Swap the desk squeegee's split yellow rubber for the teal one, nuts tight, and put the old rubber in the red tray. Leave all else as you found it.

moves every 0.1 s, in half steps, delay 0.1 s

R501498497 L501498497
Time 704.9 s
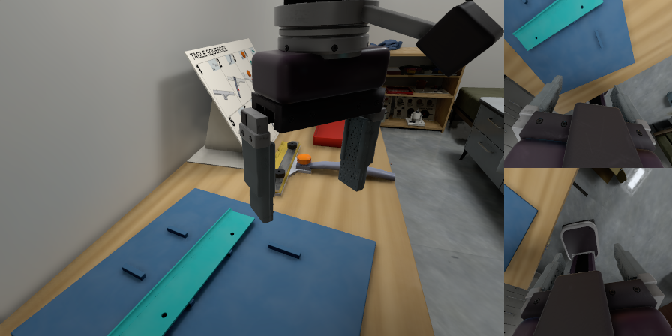C529 R585543321500600500591500542094e597419305 L513541301500600499590500543094e524420274

B502498503
B506491512
B512482525
B519473537
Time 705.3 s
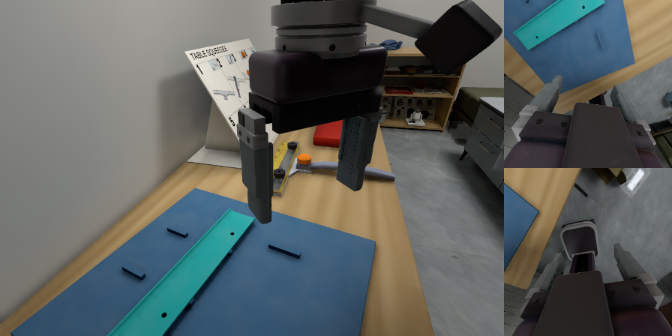C529 R584543322500600501590500544094e597419306 L513541301501600499589500545094e524420275

B526465547
B532459557
B536454566
B539449572
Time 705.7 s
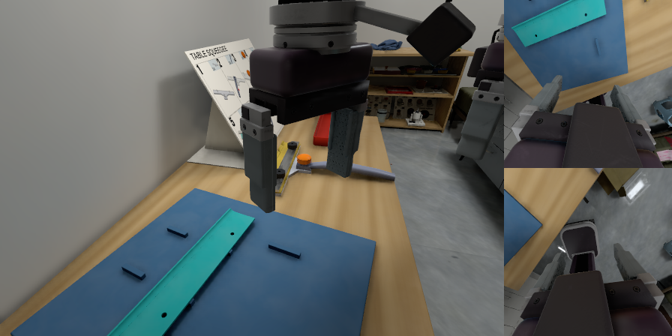C529 R580543338500600500582500557094e595419322 L513541307500600499582500557094e527420281

B541447576
B543446578
B543446577
B541447574
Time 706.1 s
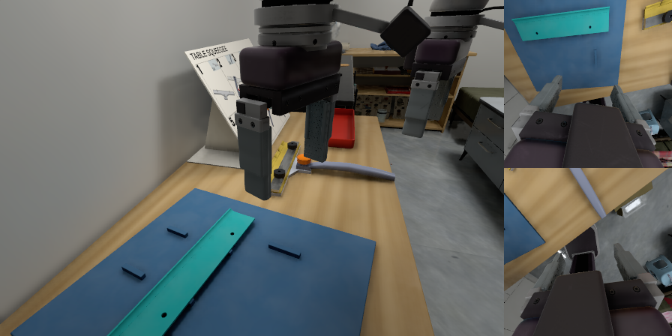C529 R568543359500600500568500574094e587419346 L510541314500600499567500574094e529420291

B538450570
B535455564
B530461556
R500498496 B524468545
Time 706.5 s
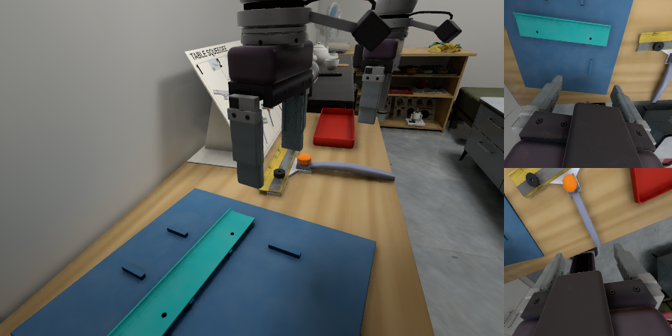C529 R555543376500600500552500586094e575419367 L506541320501600499551500586094e529420302

B517476533
L502498495 B511484521
B505493510
hold
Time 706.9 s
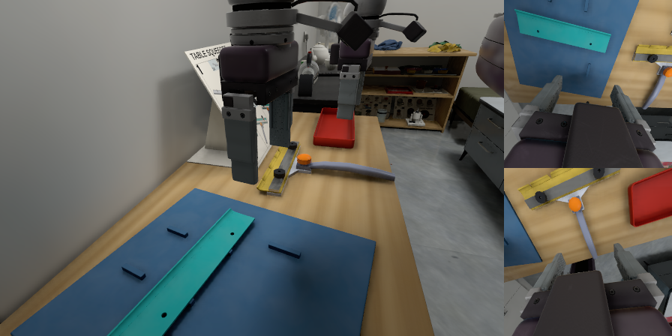C529 R547543382500600500544500590094e567419376 L504541322501600499544500590094e529420307

hold
hold
hold
hold
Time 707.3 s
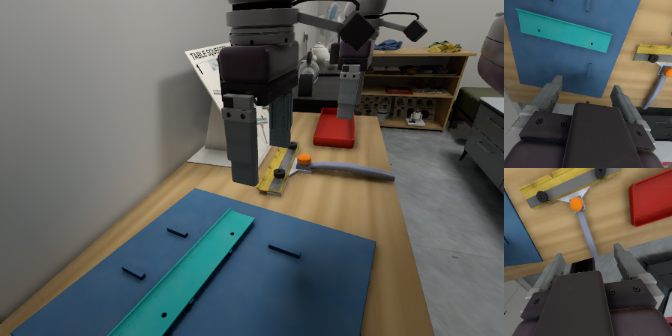C529 R547543381500600500544500590094e567419377 L504541321501600500544500590094e529420307

hold
hold
hold
R499500503500502500460 L502500505500512500460
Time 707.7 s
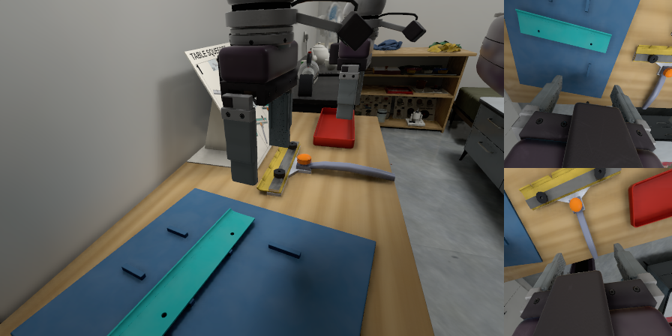C529 R547543382500600500544500590094e567419377 L504541322501600499544500590094e529420307

R495504509500506500460 L503504512500526500460
R491508515500514500460 L506510524500548500460
R487512519500520500500 L508514534500570500485
R483516525500524500500 L511516543500590500500
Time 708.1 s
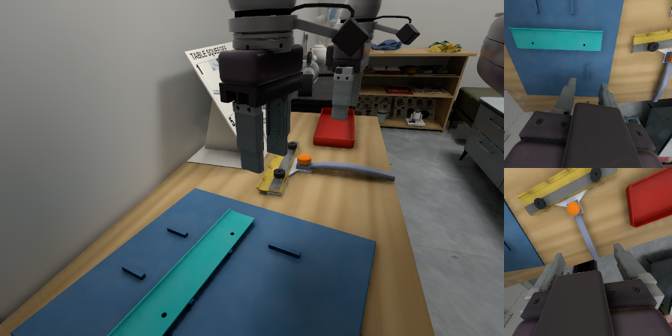C529 R546544383500600500548500587094e566420378 L504542324501600499560500580045e528421309

R480518529501526502473 L510518548503600501500
R478516529501526502500 L511520550503604501500
R478516529501526502500 L511520550501604502500
R480518529500528500500 L511518550500604500500
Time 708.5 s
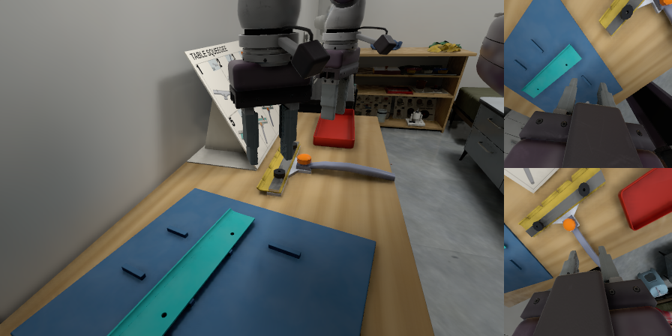C529 R541548390500600500565501576040e562424382 L506547335501600499599500514041e529425316

R480518529502528499500 L511518550500604500500
R478516529502528499500 L509518549503604501500
R478516529501526502500 L510520548503604501500
R480518529501526502500 L510520548502604499500
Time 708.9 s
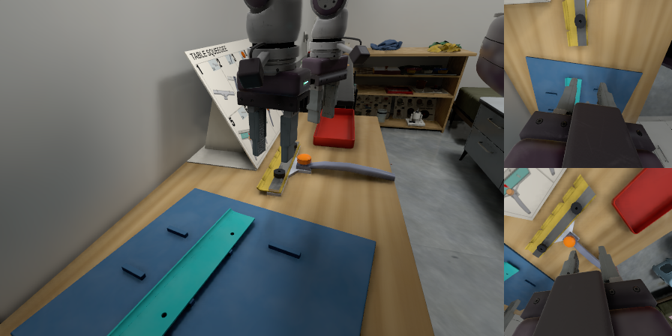C529 R537552396501600500578500563040e559429387 L508551345500600499586499449041e530430323

R480518529501528502500 L511520550500604500500
R478518529500528500500 L511518550501602502500
R478516529500526500500 L510518548503604501500
R478516529503526501500 L510518548503604501500
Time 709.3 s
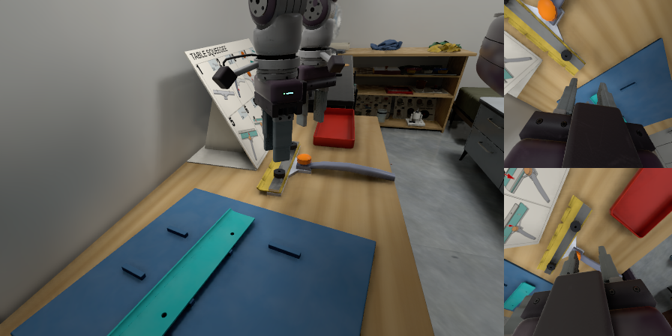C529 R531556403500600499590500544040e556434391 L510556357500600499519499402041e531436330

R479518527503528501500 L510520548503602501500
R482520523501524502500 L511522543501592502500
R484520518500520500500 L509522540501580502500
R486520508500514500500 L508522532502558499500
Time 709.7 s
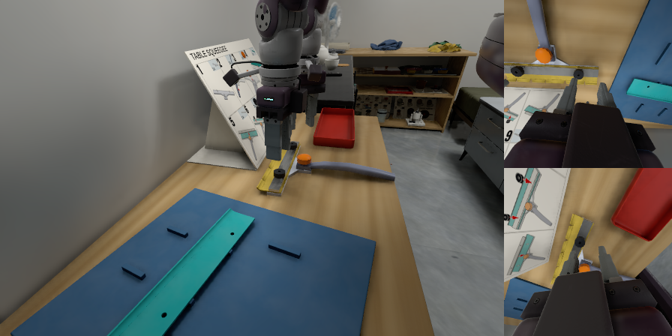C529 R527561409500600500596500526040e554440395 L512561366500600499450499413041e533442337

R491520500501510502500 L506520524502534499500
R495516493 L506516513502516499500
R499510494 L504510505
hold
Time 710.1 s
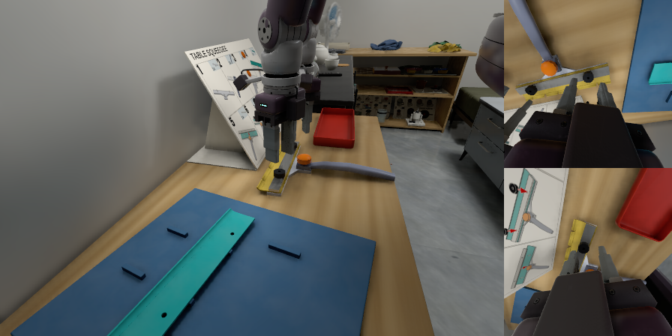C529 R525565409500600500598500520040e552444396 L513565371500600500431500427041e533448340

hold
R501498497
hold
hold
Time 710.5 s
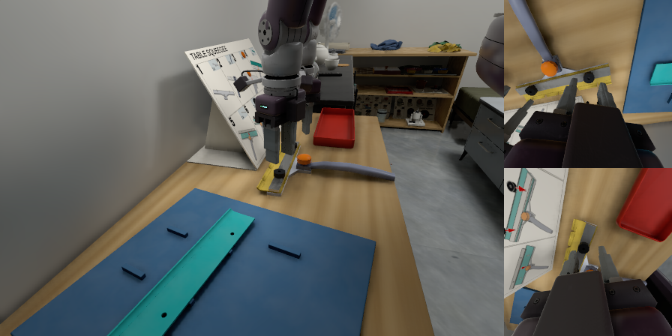C529 R525565409499600500598501520040e551445396 L513565371500600500432500427041e533448340

hold
hold
R500496496
L503498497
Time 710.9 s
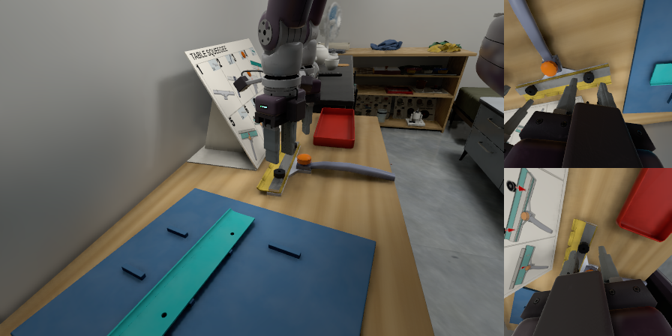C529 R525565409499600500598501521040e551445396 L513565371500600500432500427041e533448340

R501496497
L501498497
hold
hold
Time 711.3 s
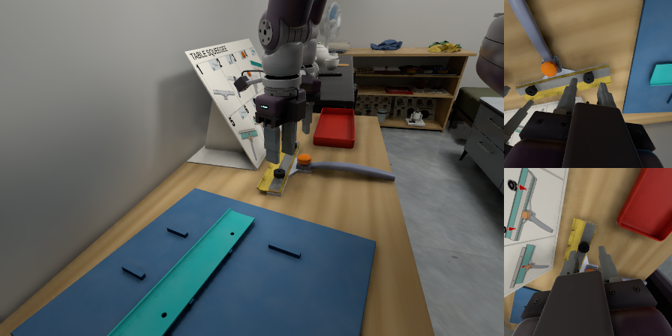C529 R525565409499600500598501521040e551445396 L513565371500600500432500427041e533448340

R498504496 L501502497
R496510495 L501508497
R491518495 L500518496
R489526496 L500524496501498502500
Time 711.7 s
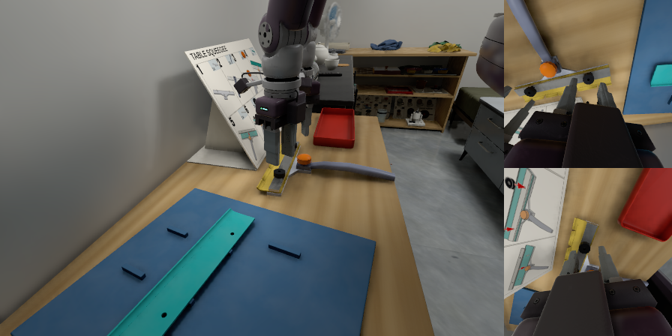C529 R524567408500600500598501521040e551446396 L513567371500600500432500427041e533449340

R494528496 L500528496
R499526498502500499500 L501528497
R502520499 L501526497
R501512497 L501522497
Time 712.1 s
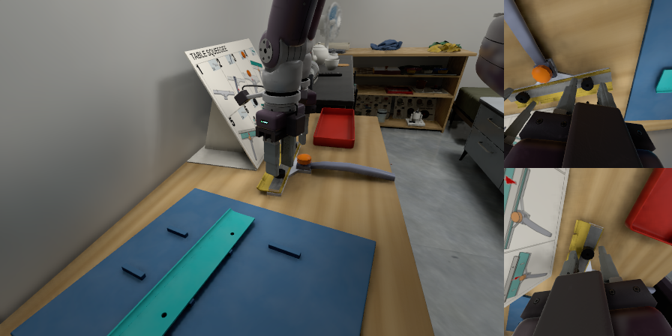C529 R523573408500600500598500521040e548451396 L513573371500600500432500426041e532454342

R501504497 L500514500
L502506499
L501502497
hold
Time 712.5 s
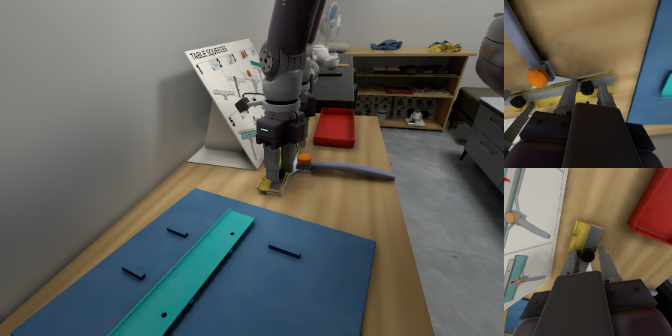C529 R523574408500600500598500521040e548453396 L513576371500600500432500426041e532457342

hold
R502498499500500500460 L502498499500500500460
hold
hold
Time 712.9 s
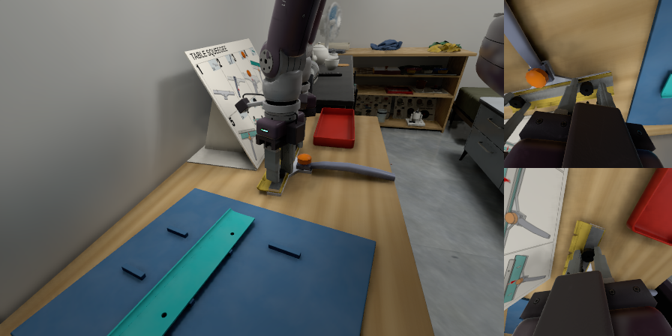C529 R523574408500600500598500521024e548453396 L513576371500600500432500426025e532457342

hold
R501498497
hold
hold
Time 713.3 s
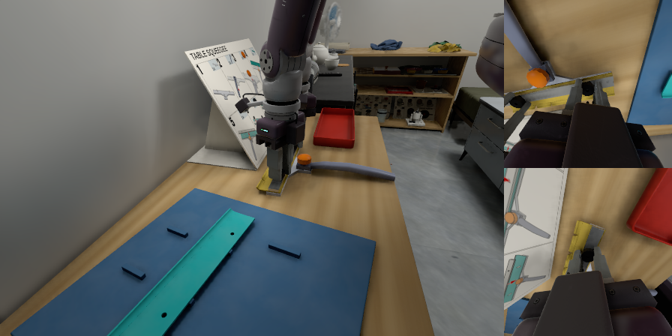C529 R523574408500600500598500521024e548453396 L513576371500600500432500426024e532457342

hold
R502498499500484500500 L501498497500484500500
R502498499500464500500 L501498497500464500500
R502498499500432500500 L501498497500432500500
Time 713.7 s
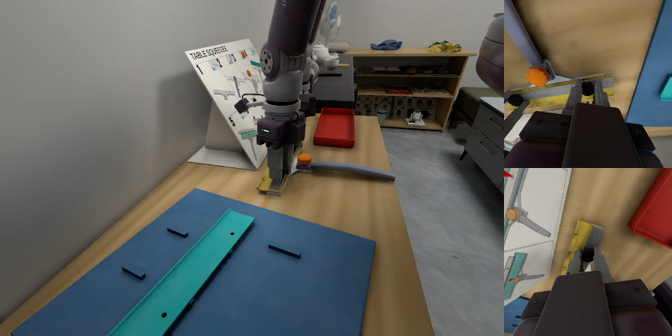C529 R523574408500600500596500528024e548453396 L513576371500600500438500421024e532457342

R502498499498402501500 L498498496500404500500
R502498499498388501500 L498498496500388500500
R502498499500386500500 L500498496501384497500
R502498499500386500500 L502498495501386497500
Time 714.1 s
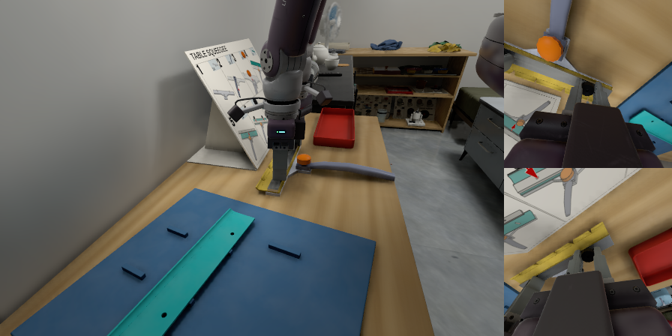C529 R523574408500600500565500576024e548453396 L513576371499600500491500400024e532457343

R502498499500386500500 L500498496502386499500
R503498501500386500500 L500498496500386500500
R503498501500384500500 L500498496500386500500
R503498501500384500500 L500498496502386499500
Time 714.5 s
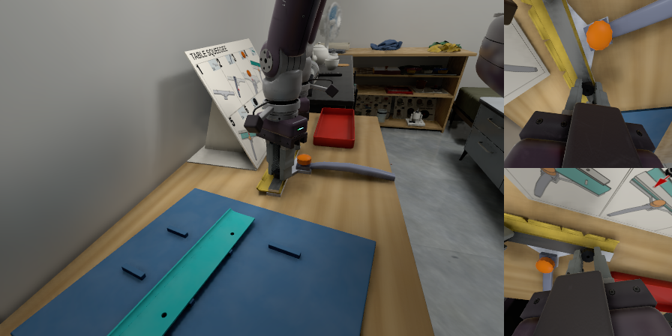C529 R523574408500600500478500598024e548453396 L513576371500600500574500433024e532457343

R503498501500386500500 L500498496502384499500
R503498501500386500500 L500498496500384500500
R503498501500386500500 L502498495500386500500
R502498499500386500500 L502498495500386500500
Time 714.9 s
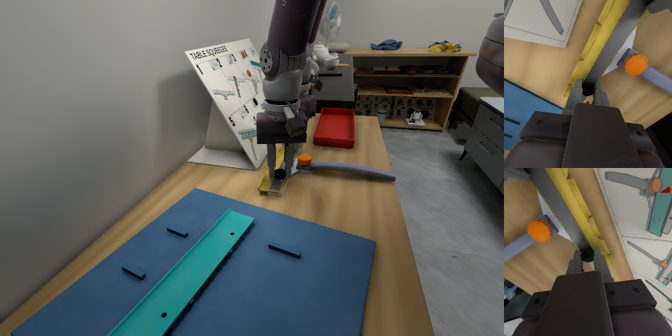C529 R523574408500600500413500550024e548453396 L513576371500600500600500510024e532457342

R502498499500386500500 L500498496502386499500
R500498500500384500500 L498498496502386499500
R502498499500384500500 L498498496502386499500
R502498499500386500500 L501498497501386497500
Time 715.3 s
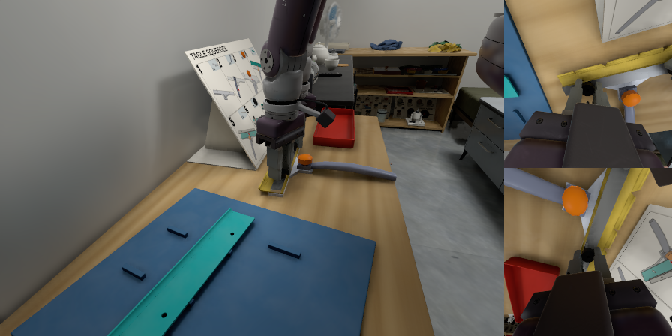C529 R523574408500600500405500470024e548453396 L513576371499600500560501580024e532457342

R502498499500394500500 L501498497502394499500
R502498499500432500500 L501498497502432499500
R502498499500474500500 L502498499502474499500
hold
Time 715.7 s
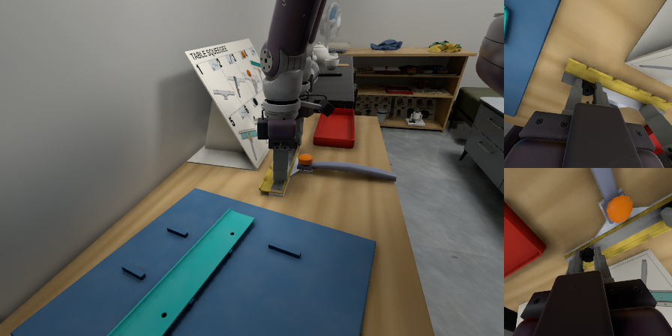C529 R523574408500600500438500422024e548453396 L513576370499600499505501600024e532457342

hold
R502498499500500500514 L501498497502500499515
R502498499500500500508 L501498497502500499508
hold
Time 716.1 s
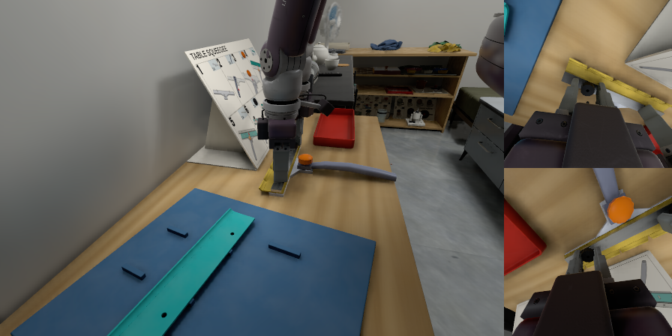C529 R523574408500600500440500420034e548453396 L513576370500600499503501600039e532457342

hold
R501498497500508500500 L500498500500508500500
R501498497500546500500 L500498500501546502500
R501498497500590500500 L501498497501588502500
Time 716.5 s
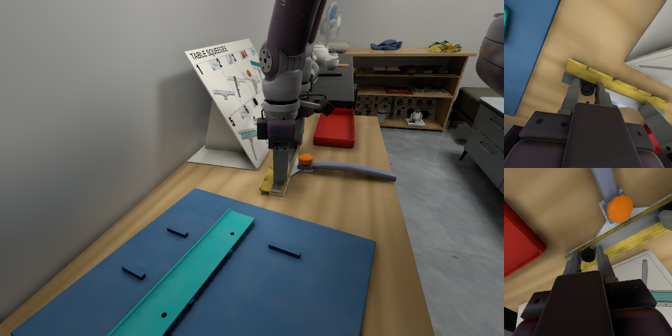C529 R523574408500600500435500424032e548453396 L513576371500600500509500600032e532457342

R499498498502612499500 L503498497500610500500
R499498498502614499500 L501498497498616501500
R501498497500614500500 L501498497498616501500
R502498499500616500500 L501498497500616500500
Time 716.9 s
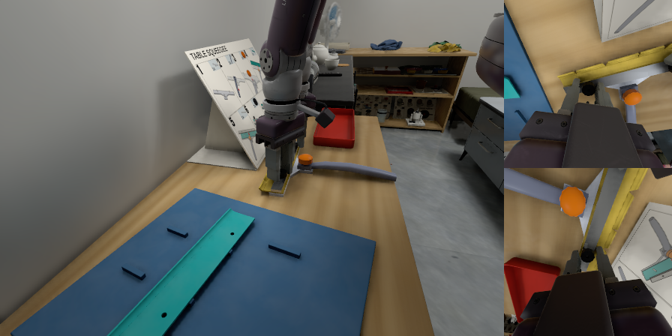C529 R523574408500600500402500482032e548453396 L513576371500600500570500572032e532457342

R502498499502616499500 L502498499500614500500
R501498497502614499500e501502497 L502498499499614503500e496498506
R501498497500614500500 L501500497499614503500
R502498499500614500500 L499498498500616500500
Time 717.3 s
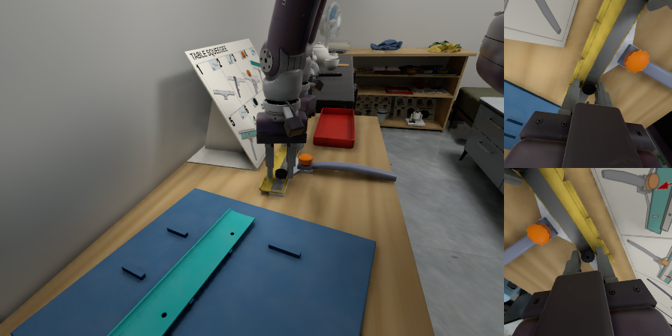C529 R523574408500600500421500561032e549453396 L513576371500600500600500496032e532457342

R502498499500616500500 L501500497500616500500
R501496497502616499500 L501498497501614502500
R501498497502614499500 L501498497499614503500
R501498497500614500500 L502496499498616501500
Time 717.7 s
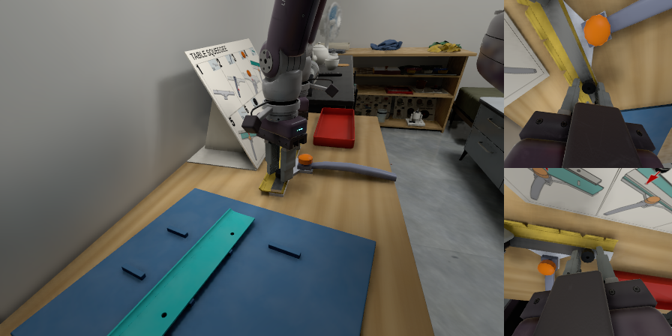C529 R523574408500600500503500600032e549453396 L513576370500600500556500417032e532457343

R501498497500614500500 L502498499500616500500
R502498499500616500500 L501498497501614502500
R501500497500616500500 L501498497501614502500
R501498497500608500500 L501498497500606500500
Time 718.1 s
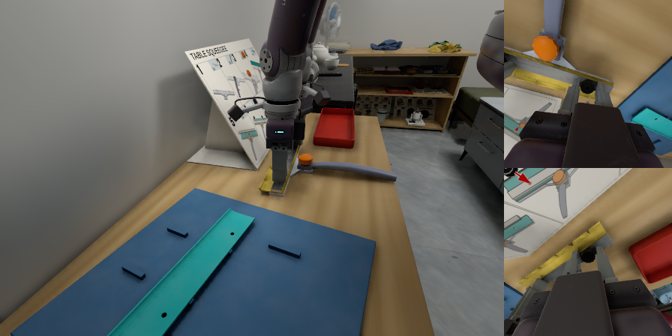C529 R523574408500600500576500565032e549453396 L513576371499600500475500403032e532457343

R501498497502568499500 L501498497500568500500
L499498498500526500500
R501498497501504502500
R502498499501500502488 L502498499500500500488
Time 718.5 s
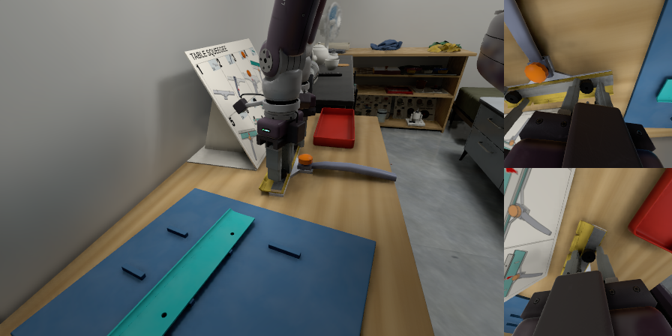C529 R523574408500600500596500529032e549453396 L513576370500600500438500421032e532457342

R502498499
hold
hold
R501498497500492500494 L501498497500492500494
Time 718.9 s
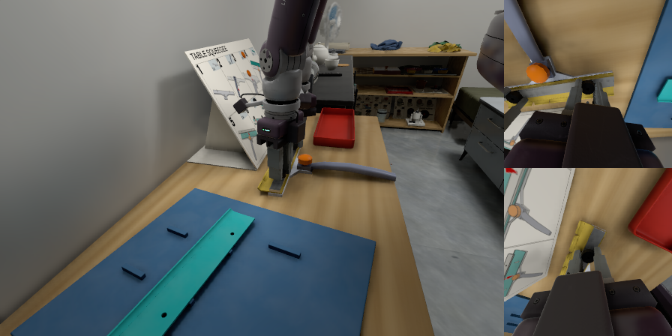C529 R523574408500600500596500529024e549453396 L513576371500600500438500421024e532457343

R502498499500452500500 L501498497500454500500
R502498499500410500500 L501498497500410500500
R502498499500390500500 L501498497500388500500
R501498497500386500500 L501498497500386500500
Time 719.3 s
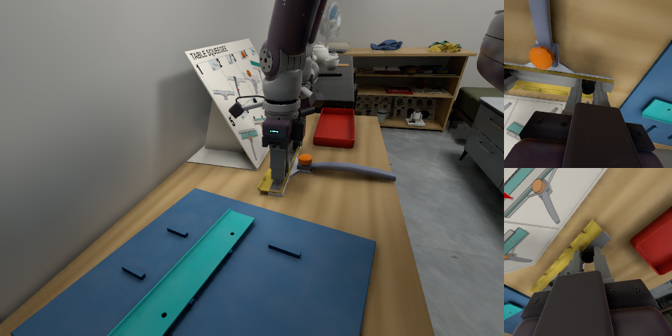C529 R523574408500600500575500566024e549453396 L513576371500600500477500403024e532457343

R502498499499384498500 L501498497502386499500
R502498499499384498500 L501498497502386499500
R502498499498386501500 L499498498502384499500
R502498499498386501500 L499498498500384500500
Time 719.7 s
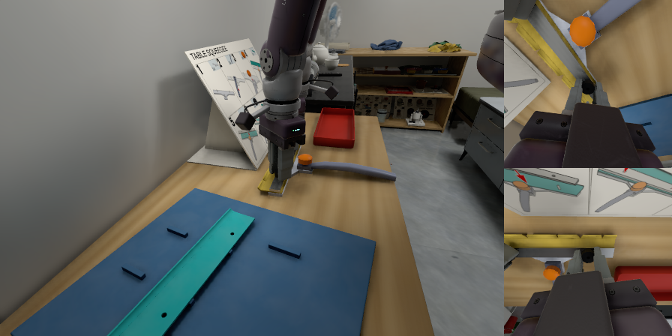C529 R523574408500600500501500600024e549453396 L513576371500600500557500418024e532457343

R502498499500384500500 L501498497500384500500
R502498499500384500500 L501498497500386500500
R502498499500386500500 L500498496502386499500
R502498499500386500500 L500498496502386499500
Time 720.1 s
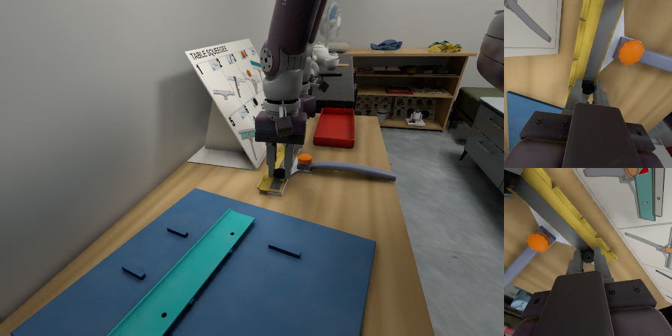C529 R523574408500600500434500575024e549453396 L513576371499600500597500477024e532457343

R502498499500384500500 L500498496502384499500
R502498499500384500500 L500498496499384498500
R500498500500386500500 L500498496499384498500
R500498500500386500500 L502498495501386497500
